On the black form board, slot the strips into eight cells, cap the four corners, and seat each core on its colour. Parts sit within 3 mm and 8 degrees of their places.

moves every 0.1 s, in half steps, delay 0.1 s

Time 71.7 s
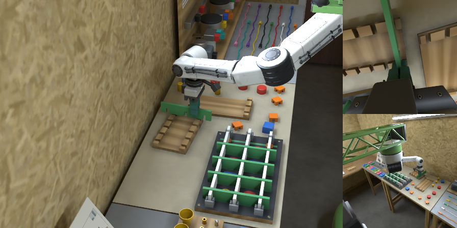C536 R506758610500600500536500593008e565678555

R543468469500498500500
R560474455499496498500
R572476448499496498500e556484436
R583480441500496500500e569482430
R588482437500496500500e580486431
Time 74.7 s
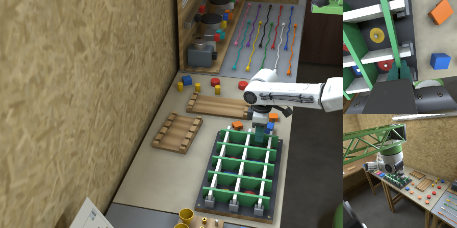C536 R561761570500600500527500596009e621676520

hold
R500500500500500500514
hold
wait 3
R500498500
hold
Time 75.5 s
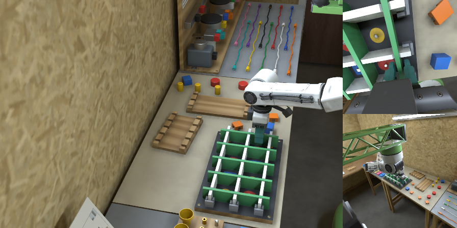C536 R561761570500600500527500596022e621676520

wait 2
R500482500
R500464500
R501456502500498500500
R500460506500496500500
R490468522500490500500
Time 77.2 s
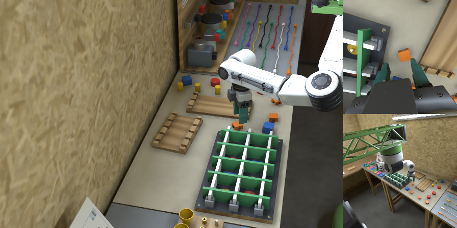C536 R546757598500600500478500598050e596688533

R498504507500498500500
R500500500
hold
R500502500500498500500
R502512499500492500500
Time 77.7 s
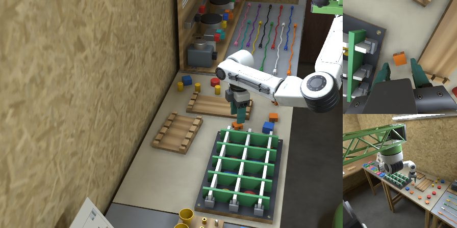C536 R545759601500600500474500597050e594690535

R502526499500486500500
R502532499500488500500e506514507
R501532502500496500460
R499522502500500500460
R500512500500500500460
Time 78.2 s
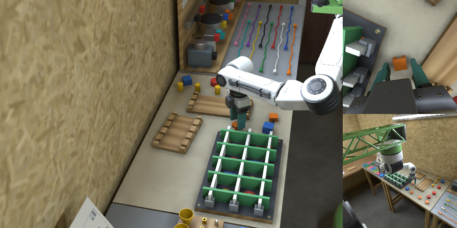C536 R545766601500600500467500594050e596693537

R500502500501500502460
R502500499500500500461
R500500500500500500500
hold
hold
hold
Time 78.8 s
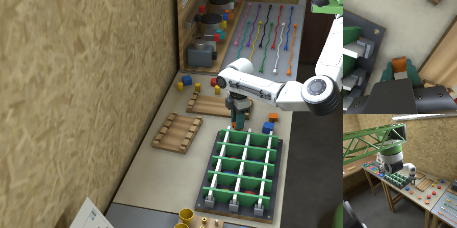C536 R545767601500600500467500594031e596694537

R499480496
R497458488500502500500
R493442475500506500500
R489436464500508500500
R485436448500508500500e508448469
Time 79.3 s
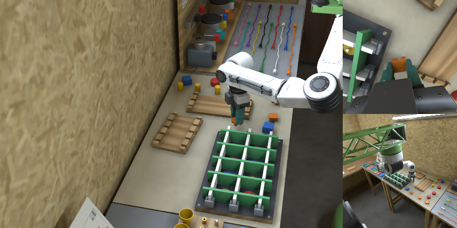C536 R544758597500600500469500595031e596690534

R479440435500510500500
R473450420500514500500
R471460408500518500500
R469472401500520500500
R465480396500520500500
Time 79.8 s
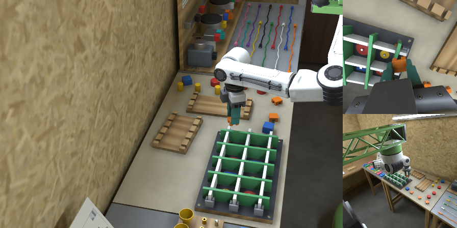C536 R537745577500600500482500598031e601677526

R464490392500518500500e516470485
R464496392500520500500
R466500389498520501500
R464504392498520501500
R464508392498520501500e492492500
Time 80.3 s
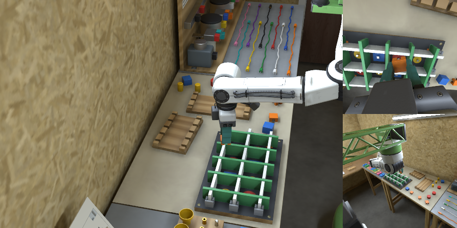C536 R528743548500600500500500600031e605671522

R465512394500520500500e485494504
R465512396500520500500e478496509
R466514399499520502500e468500511
R469516407499518502500e463502515
R473516416498516501500
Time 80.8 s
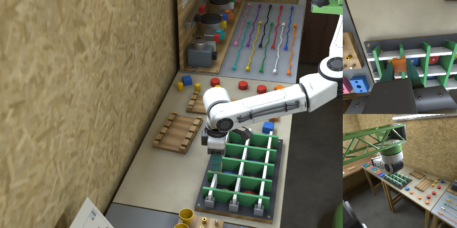C536 R519746520500600501518499598031e600670524

R478516433498512501500
R484514451498510501500
R490508474
hold
hold
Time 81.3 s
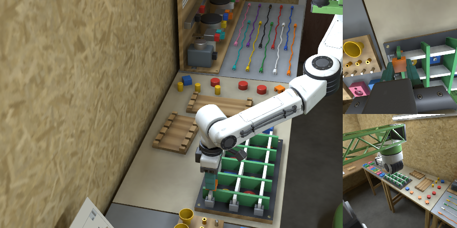C536 R514750506500600500526500596031e591671529

R501500502
hold
hold
R501500502
hold
hold
R500500500
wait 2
R500504500
R500512500
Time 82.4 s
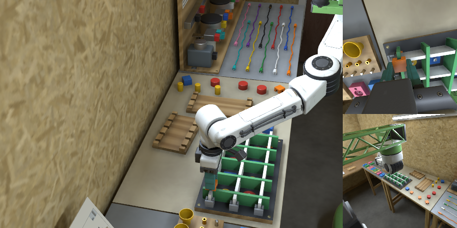C536 R514750506500600500526500596031e591672529

R500516500
R500518500
R500520500
R502528499
R502534499
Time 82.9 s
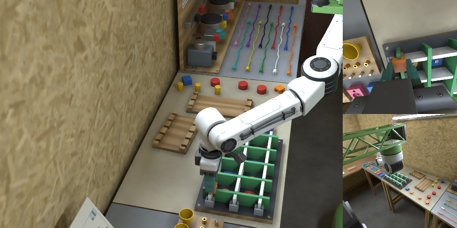C536 R514753506500600500526500597031e590673530

R502532501
R502526501
R502524501
R502514501
R502504501
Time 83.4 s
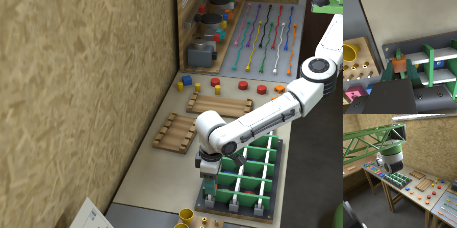C536 R514755506500600500526500597031e590674531

R502502501
hold
hold
R501500502500500500511
hold
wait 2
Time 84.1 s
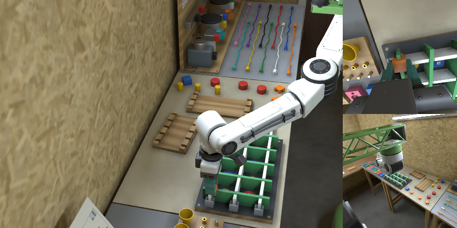C536 R514755506500600500526500597031e590675530

R500500500
hold
hold
hold
R500486500
R503472503
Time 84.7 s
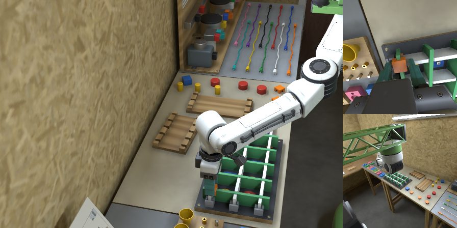C536 R514755506500600500526500597042e590675531

R511468518e524480481
R522476533500500500508e536482475
R534482551
R542486567500498500500
R550490579500496500500
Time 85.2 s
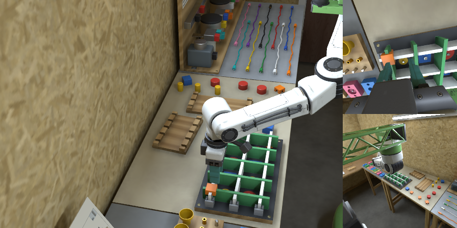C536 R520748515500600500526501597042e598671525

R554494586e553500480
R558500593502498499500e547502484
R562502597502496499500e545508489
R562504599501496498500e538510493
R562506599501496498500e530510495
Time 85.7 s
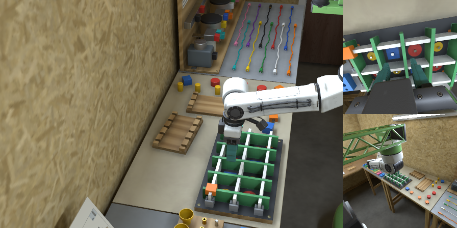C536 R535747538499600499523501597050e613672520

R560508599e524512497
R562508597502496499500
R562510599
R562512597500496500500
R560514597
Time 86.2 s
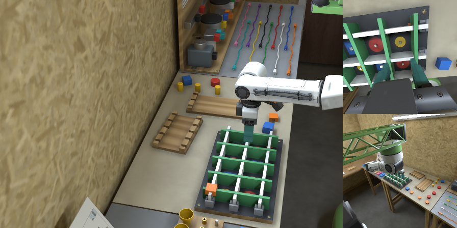C536 R551750565499600500520500598050e619676520

R560514597501498498500e493528510
R560516597501498498500e484532515
R559518595500496500500e481538520
R558520593500496500500
R557518588
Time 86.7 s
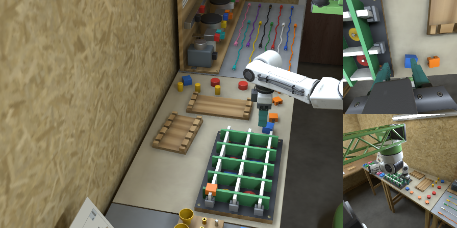C536 R567754590499600500517500599050e617684524

R551518581502498499500
R547518574500498500500
R538514560499498498500
R528510546
R516506525
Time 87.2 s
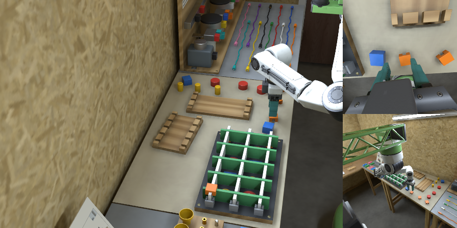C536 R579759610500600500515500599050e611697532

hold
hold
hold
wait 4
R502514499500496500500
R502528499501494502500
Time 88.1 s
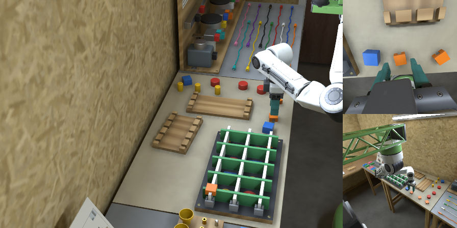C536 R581759612500600500515500599050e610699534

R501532502
R501530502500498500460
R500522500500500500460
R500512500500500500460
hold
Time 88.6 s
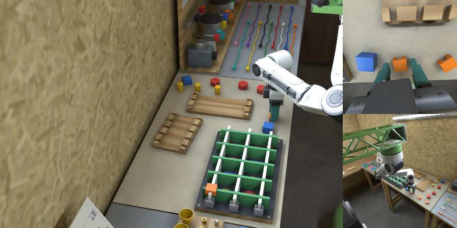C536 R581767612500600500512500599050e612701535

R500500500500500500460
R500498500500500500465
hold
hold
hold
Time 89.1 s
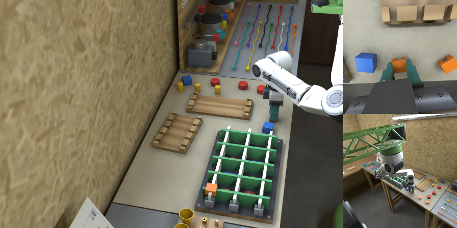C536 R581767612500600500512500599031e612701535

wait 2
R501482496
R498462486
R493450469500502500500
R486446452
R482450430500502500500
